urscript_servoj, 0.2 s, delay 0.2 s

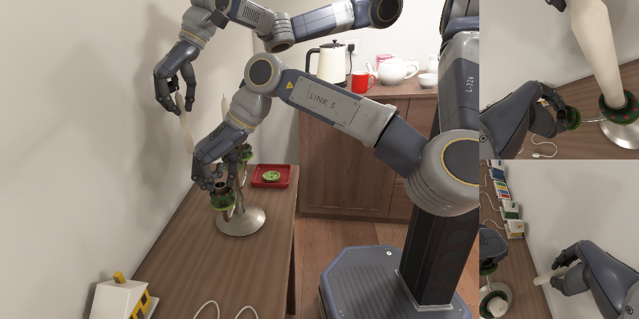R joints -9 86 -60 49 51 -75 25, 630 122 1103, 0 0 -100, 89 46 0, 11, tips 15 32 125, 24 58 125, 6 58 126, -10 41 61, -21 40 55. L joints 52 57 -73 99 33 -81 42, 552 240 972, 0 0 -100, -99 -13 0, 22, tips 14 -27 125, 24 -64 126, 6 -65 125, -10 -40 66, -21 -39 59. Torso joints 618. Base. Camera 465 731 1288, 7 -88 -48, -99 -2 -11
servoj([-0.1564, 1.4983, -1.0541, 0.8573, 0.8866, -1.3097, 0.4311]) # right
rq_move(226) # right
set_thumb([0.015, 0.032, 0.125]) # right
set_index([0.024, 0.058, 0.125]) # right
set_middle([0.006, 0.058, 0.126]) # right
set_ring([-0.010, 0.041, 0.061]) # right
set_little([-0.021, 0.040, 0.055]) # right
servoj([0.9114, 1.0012, -1.2723, 1.7287, 0.5836, -1.4207, 0.7266]) # left
rq_move(196) # left
set_thumb([0.014, -0.027, 0.125]) # left
set_index([0.024, -0.064, 0.126]) # left
set_middle([0.006, -0.065, 0.125]) # left
set_ring([-0.010, -0.040, 0.066]) # left
set_little([-0.021, -0.039, 0.059]) # left
set_torso([0.618])
set_base([0.000, 0.000, 0.0000])

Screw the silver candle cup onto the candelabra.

servoj([-0.1563, 1.4985, -1.0535, 0.8554, 0.8874, -1.3088, 0.4293]) # right
rq_move(255) # right
set_thumb([0.015, 0.036, 0.124]) # right
set_index([0.023, 0.056, 0.125]) # right
set_middle([0.006, 0.056, 0.125]) # right
servoj([0.9987, 1.0739, -1.2492, 1.5536, 1.1535, -1.2126, -0.1738]) # left
rq_move(240) # left
set_thumb([0.017, -0.040, 0.121]) # left
set_index([0.023, -0.059, 0.124]) # left
set_middle([0.006, -0.061, 0.124]) # left
set_ring([-0.010, -0.040, 0.061]) # left
set_little([-0.020, -0.040, 0.055]) # left
set_base([0.000, 0.000, -0.0003])
